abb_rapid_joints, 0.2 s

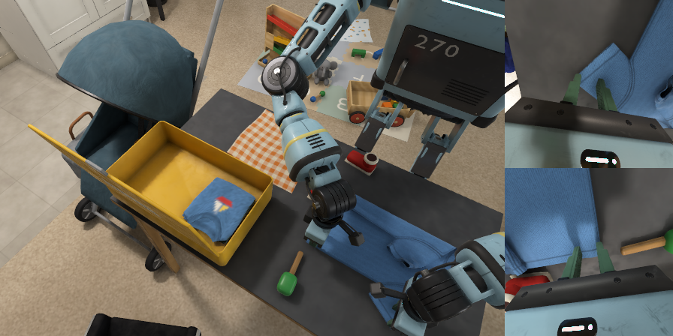R joints 74 17 -78 73 57 -80 -36, 507 -95 14, 0 0 -100, 100 1 0, 28. L joints 80 13 -79 49 -115 74 -52, 585 144 15, 0 0 -100, -100 -1 0, 29. Torso joints 460. Base. Camera 872 -66 806, -48 -30 -82, -54 84 0
T_ROB_R: MoveAbsJ [74.0,17.5,-78.4,72.8,57.2,-80.1,-36.1], vmax, fine, tool0;
T_ROB_R: g_MoveTo 27.7;
T_ROB_L: MoveAbsJ [80.1,13.0,-78.8,49.4,-115.0,74.4,-52.1], vmax, fine, tool0;
T_ROB_L: g_MoveTo 29.3;
Set_torso [459.8];
Set_base [0.0,0.0,0.0];

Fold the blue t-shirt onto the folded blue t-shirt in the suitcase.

T_ROB_R: MoveAbsJ [73.8,17.6,-78.5,73.0,57.0,-79.9,-35.8], vmax, fine, tool0;
T_ROB_R: g_MoveTo 27.8;
T_ROB_L: MoveAbsJ [80.0,13.2,-78.9,49.8,-115.1,74.4,-51.9], vmax, fine, tool0;
